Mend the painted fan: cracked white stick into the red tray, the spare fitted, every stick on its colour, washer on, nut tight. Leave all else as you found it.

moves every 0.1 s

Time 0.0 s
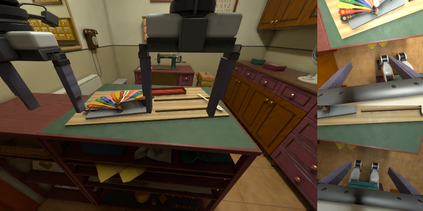C532 R510538304500600500600500491128e575484268 L429542313500600500600500491128e385490254 E505532

hold
R500498500 L500498500
R500492500e500492500 L500492500e500492500
R500484500e500483500 L500484500e500483500
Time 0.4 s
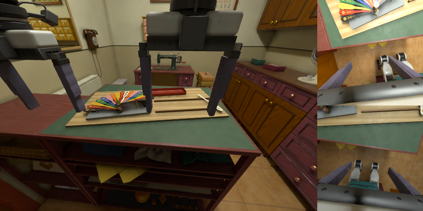C532 R510537304500600500600500491128e574485268 L429542313500600500600500491128e386491254 E505532

R500477500e500478500 L500477500e500478500
R500474500e499478500 L500474500e501477500
R500475500e499478500 L500475500e501478500
R500478500e499479500 L500478500e501479500
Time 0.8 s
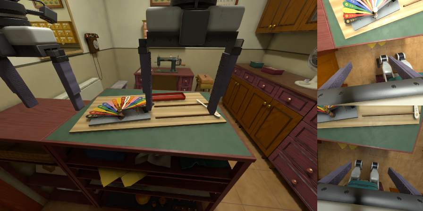C532 R510536304500600500600500491128e574485268 L429541313500600500600500491128e386490254 E505532

R500481500e500480500 L500481500e500480500
R500482500e500480500 L500481500e500480500
R500480500e500480500 L500480500e500480500
R500481500e500480500 L500481500e500480500
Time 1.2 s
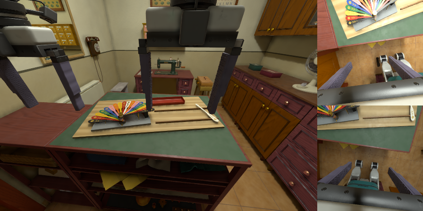C532 R510536304500600500600500491128e574485268 L429541313500600500600500491128e386490254 E505532

R500486500e502481501 L500486500e498482500
R500493500e502488501 L500493500e498489500
hold
hold
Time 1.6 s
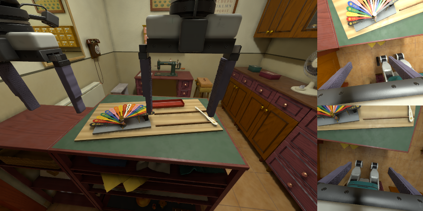C532 R510538304500600500600500491128e575484268 L429543313500600500600500491128e385490254 E505532

hold
hold
hold
L500500500 B502500505
B507500516
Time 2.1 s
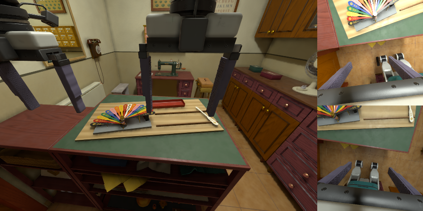C532 R510538304500600500600500491128e575485267 L429542313500600500600500491128e385490254 E505532

B512500530
L499501501 B517501543
R499500500 L498500500 B522501554
R498500500 B525501562
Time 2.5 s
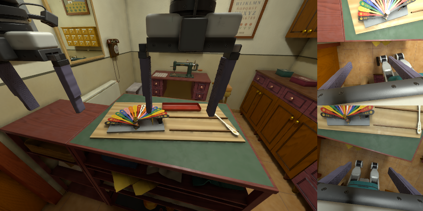C532 R510538303500600500600500491128e576484265 L428542313500600500600500491128e386490255 E505532

B527502568
B529502572
B530502573
B529502572
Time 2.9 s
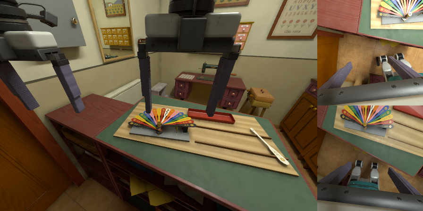C532 R510538303500600500600500491128e576484264 L428542313500600500600500491128e386490255 E505532

B527502568
B524502561
B521501552
B516500542
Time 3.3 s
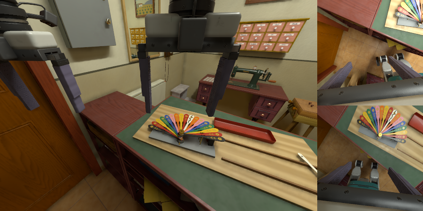C532 R510538303500600500600500491128e575484266 L428542313501600500600499491128e386490254 E505532

B511500530
R501500499 L501500499 B506500516
R501500499 L501500500
hold
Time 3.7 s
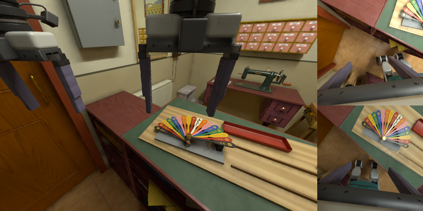C532 R510538303500600500600500491128e574484268 L428543313500600500600500491128e385490253 E505532

hold
hold
hold
hold
hold
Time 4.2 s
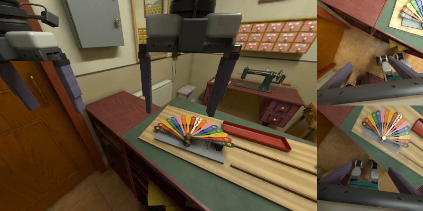C532 R510538303500600500600500491128e575484268 L428542313500600500600500491128e385490254 E505532

E493503
E470512
E439525
E413535
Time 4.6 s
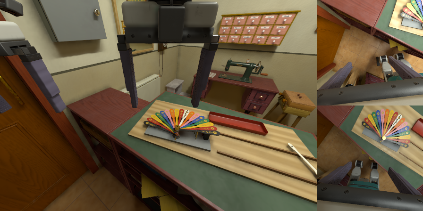C536 R498536305500600500600500506128e568483280 L416541302500600500600500506128e383488236 E496536

E403539
E416534
E446522
hold
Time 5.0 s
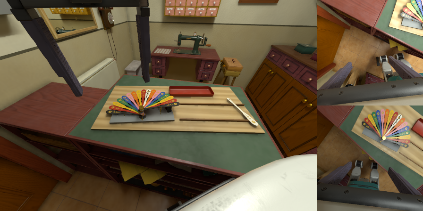C544 R473534302500600500592500539128e547480301 L397538272500600500592500539128e387486199 E477544

hold
hold
hold
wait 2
R500504503500513500460
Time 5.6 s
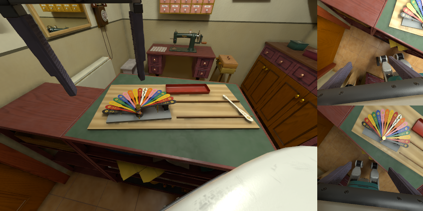C544 R472534302500600500591500541128e546480302 L396538270500600500591500540128e387485197 E476544

R501509507500527500460
R501512511500540500460e503495495
R501515513500549500500e503492492
R501516513500552500500e502493491
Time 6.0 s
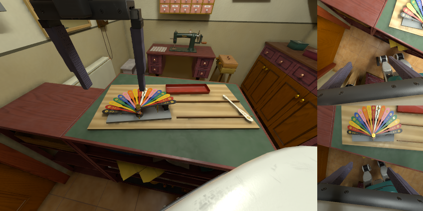C544 R472539306500600500599500484109e547478300 L396538270500600500591500540128e387485197 E476544

R501516513500553500460e500493491
R501516514500553500460e499493491
R501516514501553500460e497493491
R501516514501553500460e496496493
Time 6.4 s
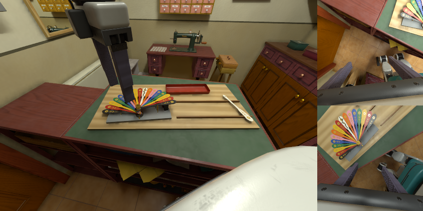C544 R473546312500600500556500417071e546475296 L396538270500600500591500540128e387485197 E476544

R500516514500553500463e497500499
R501516514500554501500e499505507
R501517514501554500500e501509511
R501517514501553500500e500509511
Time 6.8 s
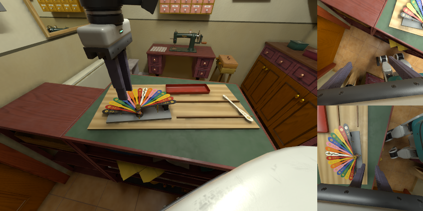C544 R473552317500600500488500401034e545477298 L396538270500600500591500540128e388486197 E476544

R501516513500553500500e499507508
R501516513500554500500e499508509
R501516513500554500500e499509510
R501516514501553500500e500509511
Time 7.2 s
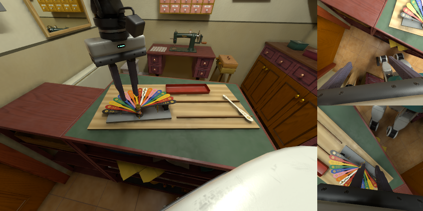C544 R474561324500600499414500450034e544481302 L396538270500600500591500540128e388485197 E476544

R501516514501553500500e500511512
R501516514500554500500e500511511
R501516514500554500500e500512511
R501517513500554500500e499512510
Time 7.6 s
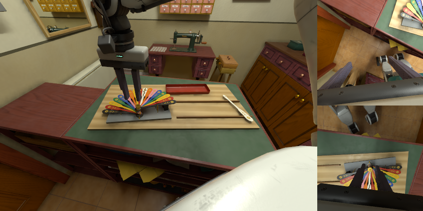C544 R474568330500600499404500529034e544486308 L396538270500600500591500540128e387485197 E476544

R500517513501553500500e499513510
R501516514501553500500e499513510
R501516513500554500500e496507505
R501517512500554500500
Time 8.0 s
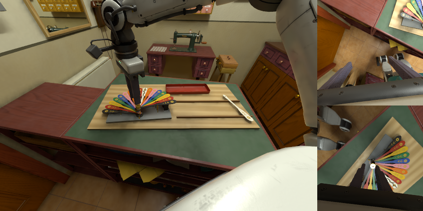C544 R475575336500600500456500590034e543491311 L396538270500600500591500540128e387485197 E476544

R500516510500551500500
R500513506500541500500
R501510503500529500500
R501505500500516500500
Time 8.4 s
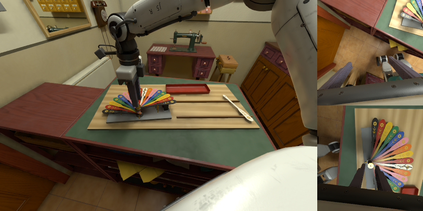C544 R475581339500600500517500599034e540490310 L396538270500600500591500540128e388485197 E476544

R500501500
R500500500
hold
hold
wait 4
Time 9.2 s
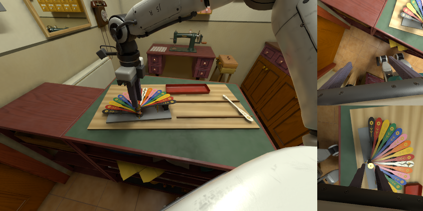C544 R475582339500600500521500598034e540490310 L396538270500600500591500540128e388485197 E476544

R500505501
R500510502
R500512501
R500511500
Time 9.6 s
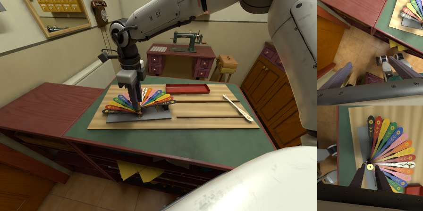C544 R475585340500600500521500598034e539491311 L396538270500600500591500540128e388485197 E476544

R500508500
R500505500
hold
hold
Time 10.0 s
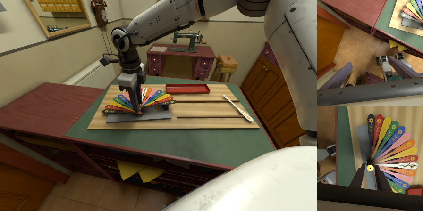C544 R475588339500600500521500598034e539492311 L396538270500600500591500540128e388485197 E476544

R500500500501500500478
hold
hold
hold
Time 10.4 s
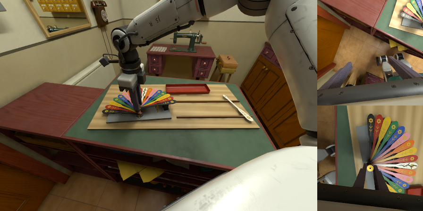C544 R475588340500600501521499598022e539492311 L396538270500600500591500540128e388485197 E476544

hold
hold
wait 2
R500501500500497500500
R500503500499493500500
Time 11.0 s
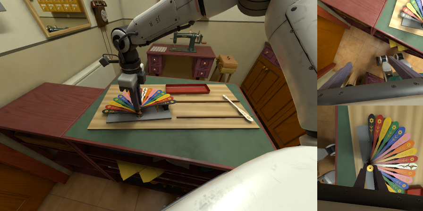C544 R475588340500600500519500598021e539492311 L396538270500600500591500540128e387485197 E476544

R500503500500484500500
R500503500500474500500
R500503500499462500500
R500504499500452500500e510516513
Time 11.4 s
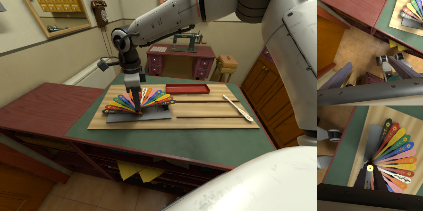C544 R475588340500600500473500596021e540495314 L396538270500600500591500540128e387485197 E476544

R500503499500448500500e511519514
R500503499499448500500
R500503499500448500500
R500503499500448500500
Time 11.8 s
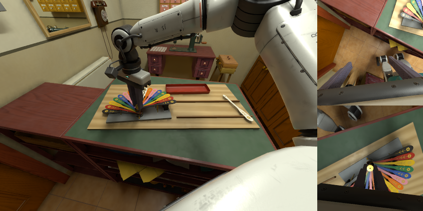C544 R475588340500600500413499549021e545501318 L396538270500600500591500540128e387485197 E476544

R500503499500448500500
R500503499500447500500
R500503499500447500500
R500503499500448500500e502509505
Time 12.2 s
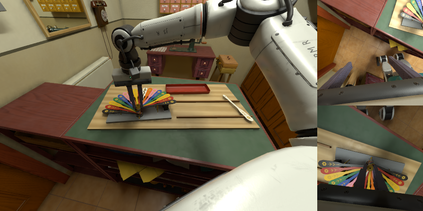C544 R475588340500600500404500472021e546506321 L396538270500600500591500540128e387485197 E476544

R500503499500448499500
R500503499500447499500
R500503499499447500500
R501503499499448499500
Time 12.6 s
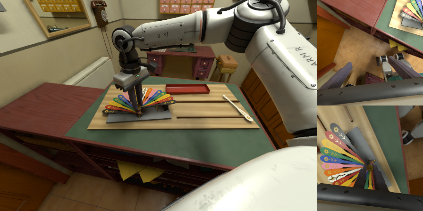C544 R475588340499600500444500417021e547510323 L396538270500600500591500540128e387485197 E476544

R501503499500448499500e500506502
R501503499500448500500
R501503499500447499500
R501503500500447499500
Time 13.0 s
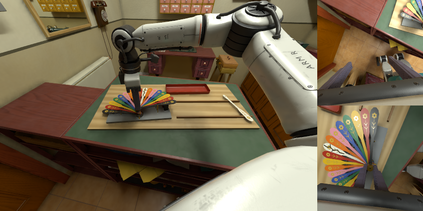C544 R475588340500600500529500404021e548513324 L396538270500600500591500540128e387485197 E476544

R501503500500448500500
R501503500500448500500
R501503500500448500500e500506502
R500503500500448500500
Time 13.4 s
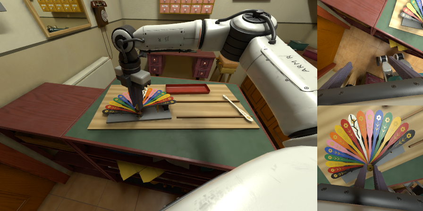C544 R475588340500600500588500453021e548516325 L396538270500600500591500540128e387485197 E476544

R500503500500447500500
R500503500500447500500
R500503500500448500500e501504501
R500503500500448500500
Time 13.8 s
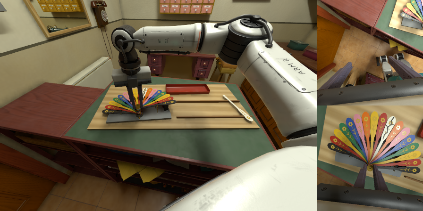C544 R475588340500600500595500530021e548519326 L396538270500600500591500540128e387485197 E476544

R500503500500448500500
R500503500500447500500
R500503500500447500500
R500503500500451500513
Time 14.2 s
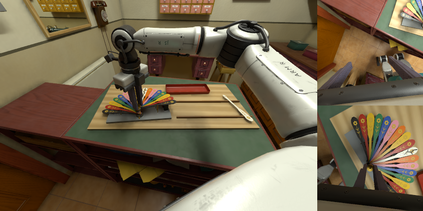C544 R475588340500600500554500584021e548521326 L396538270500600500591500540128e387485197 E476544

R500501500500470500500
R500500500500489500500
hold
R500499500
hold
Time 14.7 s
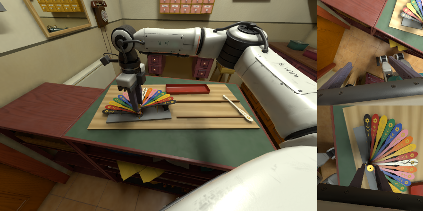C544 R475588339500600500529500596034e549522326 L396538270500600500591500540128e387485197 E476544

hold
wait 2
R500500500500523500500e500495499
R500500500500546500500
R500500500500554500500
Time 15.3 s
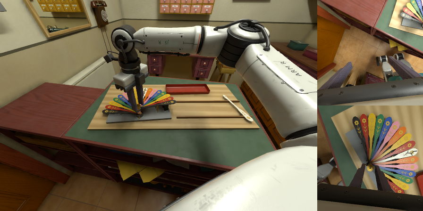C544 R475588340500600500560500580034e549521326 L396538270500600500591500540128e387485197 E476544

R500501500500554500500
R500500500500554500500e500493498
R500500500500554501500
R500500500500554501500
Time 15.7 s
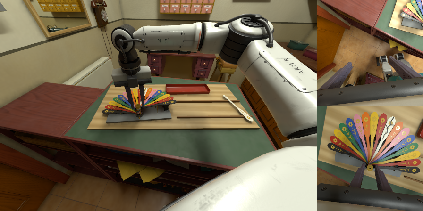C544 R475588340500600500599500510034e549518325 L396538270500600500591500540128e388485197 E476544

R500500500500554500500
R500500500500554500500e498492498
R499500500500554500500
R500500500500554500500
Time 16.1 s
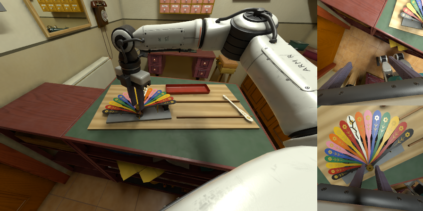C544 R475588340500600500575500434034e548516325 L396538270500600500591500540128e387485197 E476544

R500500500500554500500
R500500500500554500500e499491497
R500500500500554500500
R500500500500554500500
